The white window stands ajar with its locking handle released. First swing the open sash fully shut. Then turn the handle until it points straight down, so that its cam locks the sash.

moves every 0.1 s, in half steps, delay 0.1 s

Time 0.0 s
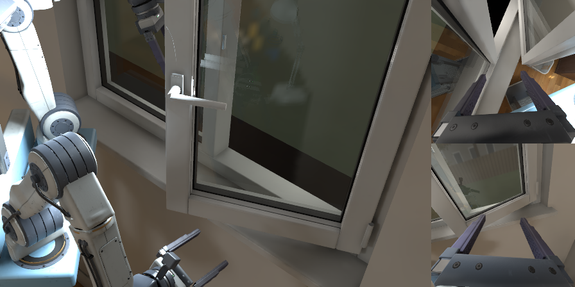C540 R511727429566518573566532432080e446651408 L485682544540590483475493403080e392638528

hold
R499486504497498495500
R498466511490492484500
R494436520481486470500
R492410527474480457500
R491386533467476446500
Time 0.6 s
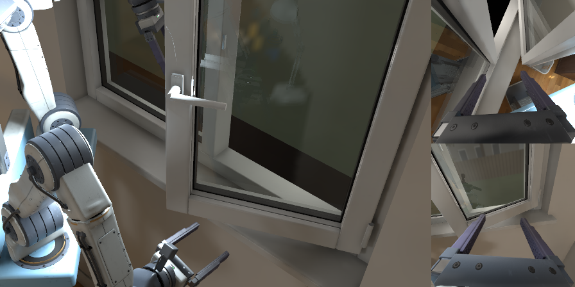C540 R511720431564517575572520434080e444649410 L485682544540590483475493403080e392638528

R491372539461472437500
R489366542458470434500
R490366543457470430500
R490368545457468430500
R491374547457468428500
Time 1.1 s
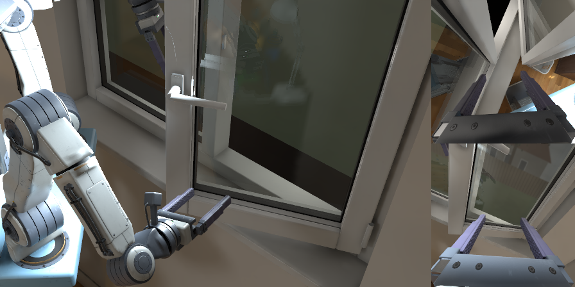C540 R509693439554513583581466452080e433640424 L485682544540590483475493403080e392638528

R491380551456466426500
R494388553456466424500
R497398558453464421500
R500410564450464419500
R503428565453466423500
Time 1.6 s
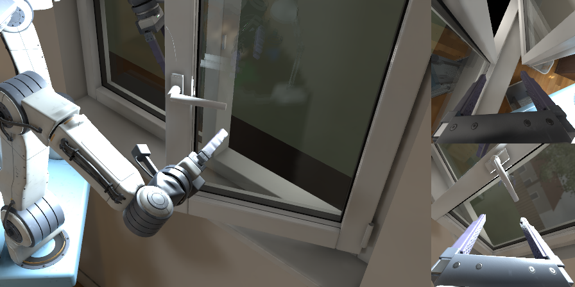C540 R508669450540517590555417492080e425637433 L485682544540590483475493403080e392638528

R506446562457470430500
R508466552466474444500
R507482539474482457500
R504492526485488473500
hold
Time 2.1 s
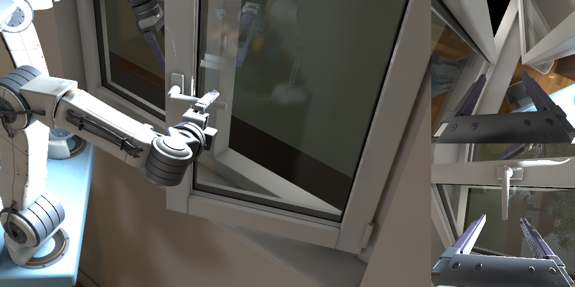C540 R509660462531527591512404524080e424637436 L485682544540590483475493403080e392638528

hold
R500500500500500500500
R500500500
R500500500500500500484
R505504513
R512510532500500500475
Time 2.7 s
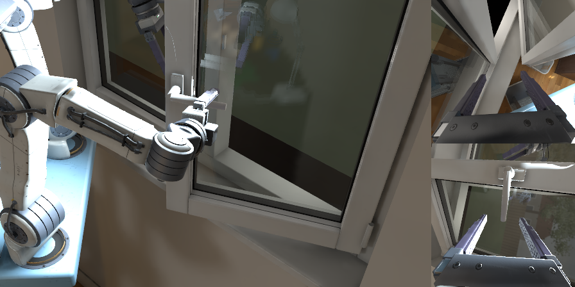C540 R509660463531527591508404526064e424637437 L485682544540590483475493403080e392638528

R518514551
R520516559500500500490
R519514553
R513512540
R508508525
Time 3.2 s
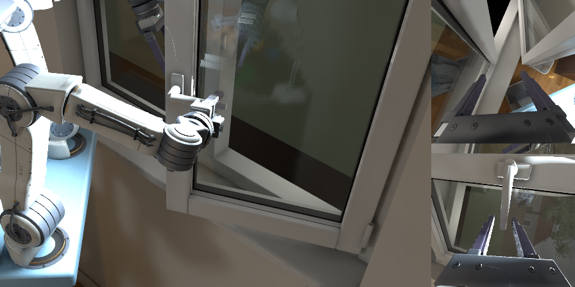C540 R513663473530527591508404526040e424637438 L485682544540590483475493403080e392638528

hold
hold
R500500500500500500494
hold
R500500500500500500466
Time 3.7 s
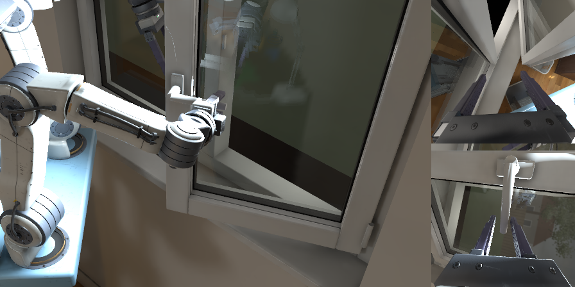C540 R513663475531527591508404526034e424637438 L485682544540590483475493403080e392638528

hold
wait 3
R502504510498502500500
R505504523498508500500
R513504546498514500500
R520504567500520500500
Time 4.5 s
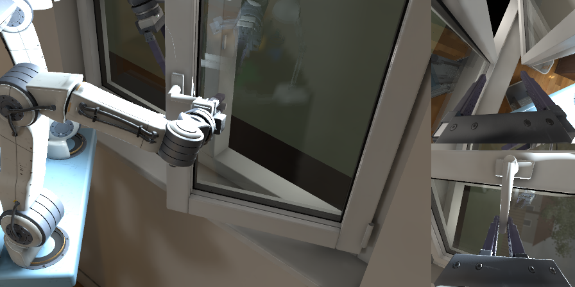C540 R514663477532527591508404526016e423637439 L485682544540590483475493403080e392638528

R528504584500526500500
R536504594500528502500
R544504599500530502500
R547504598500530502500
R547502588500528502500
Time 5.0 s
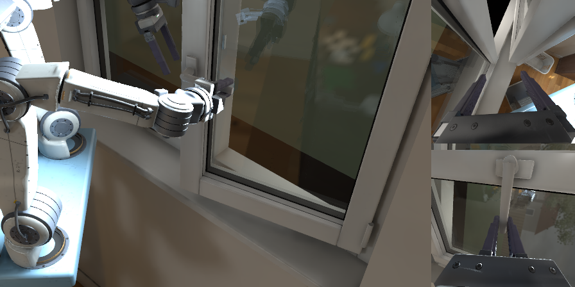C540 R520663494548527583513404524016e417636442 L485682544540590483475493403080e392638528

R542502572500524500500
R536504557500520500500
R529504545500516500500
R522504534500512500500
R517504527500508502500
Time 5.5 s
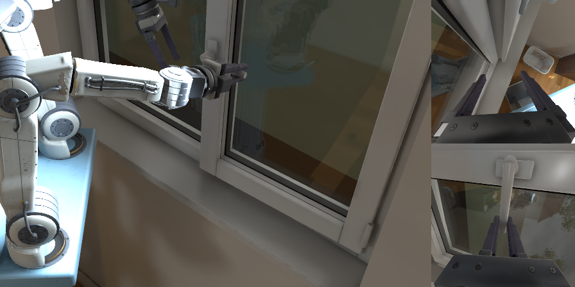C540 R529663509563527573517404522016e419636443 L485682544540590483475493403080e392638528

R513504520500506502500
R509504514500504502500
R507504513
R507504511500502502500
R507502513
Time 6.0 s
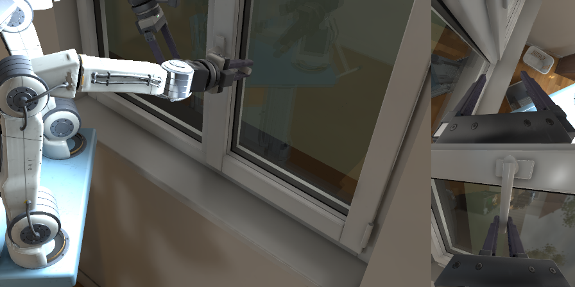C540 R532663513567527569518404521016e421637444 L485682544540590483475493403080e392638528

R509502514500504502500
hold
hold
hold
R508506515503500503500
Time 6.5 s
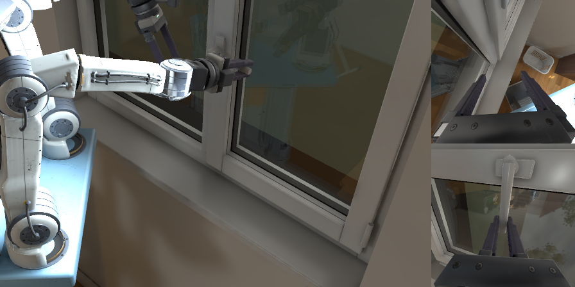C540 R532663513568528568519404521016e421637444 L485682544540590483475493403080e392638528

R506518515513500513500
R504532516524500525500
R500546516533500535500
R496560519535500543500
R493566524536500547500
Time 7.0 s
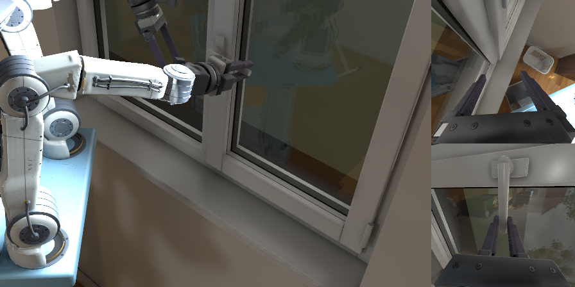C540 R532665513565525572528404509018e422636445 L485682544540590483475493403080e392638528

R490566527536500547500
R486564530535498545500
R483562533535498545500
R481558535535498545500
R478556538535498545500
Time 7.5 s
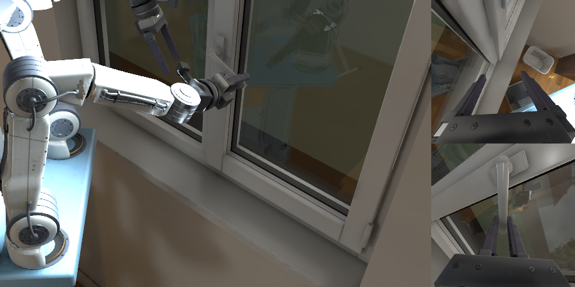C540 R530674515558523578553417485018e425637445 L485682544540590483475493403080e392638528

R475552541535496545500
R473548543535496543500
R470544546535496543500
R468540547535496543500
R464536549535496543500
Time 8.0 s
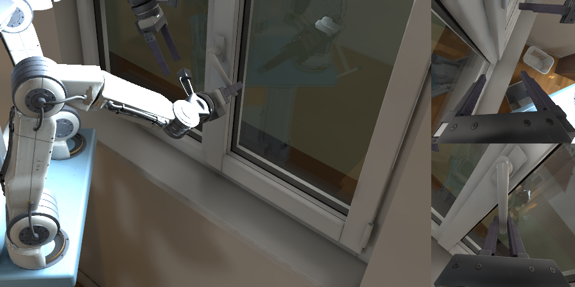C540 R525681519552518583573440467018e428638446 L485682544540590483475493403080e392638528

R465530551535496543500
R463526552535496543500
R461520552537496543500
R459516555537494543500
R459512555536494541500
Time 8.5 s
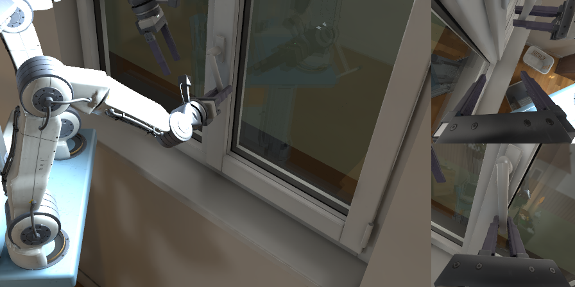C540 R519685525548510587585472456018e430638448 L485682544540590483475493403080e392638528

R461506552531494536500
R464502549526496531500
R469500544517496521500
R473498541
R476498536
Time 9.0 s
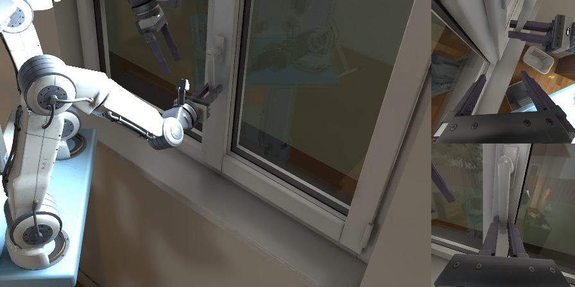C540 R513687530547504588588498453017e431638450 L485682544540590483475493403080e392638528

R480498536
R483496531
R483496531
hold
hold
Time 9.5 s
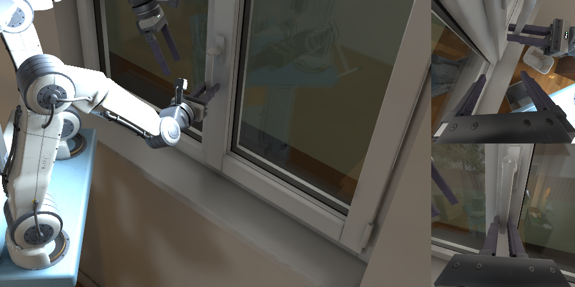C540 R512687531547504588588501453016e430638450 L485682544540590483475493403080e392638528

hold
R492496518500494498535
R496496507500494498540
R494496483500496500540
R489500443500498502523
R469498413
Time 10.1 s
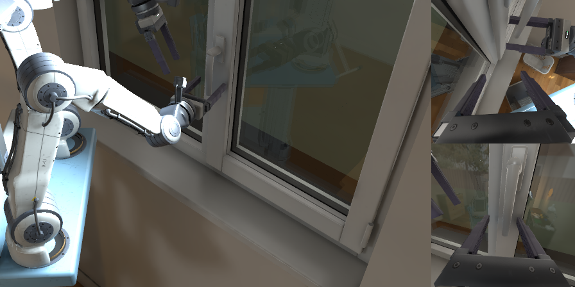C540 R511686531545504589589500455075e431638450 L485683545540590483476493403080e392638528

R454496402500500500504
R452496398
R454496408
R464498434
R475498454
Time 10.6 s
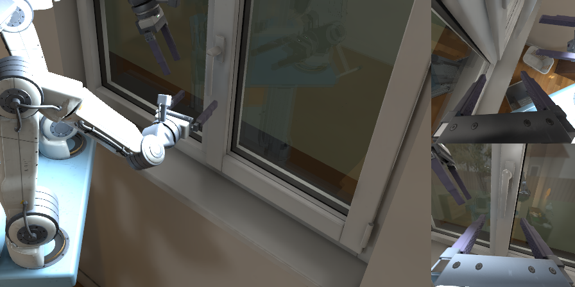C540 R502686511545504589589500455080e419636443 L485682544540590483475493403080e392638528

R486500476
hold
hold
hold
hold
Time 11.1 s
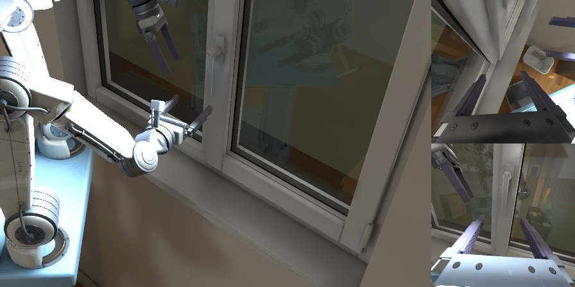C540 R499686507545504589589500455080e415636442 L485682544540590483475493403080e392638528

hold
hold
hold
hold
hold
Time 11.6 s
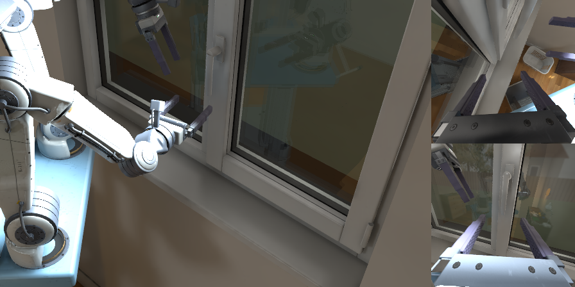C540 R499686507545504589589500455080e415636442 L485682544540590483475493403080e392638528

done
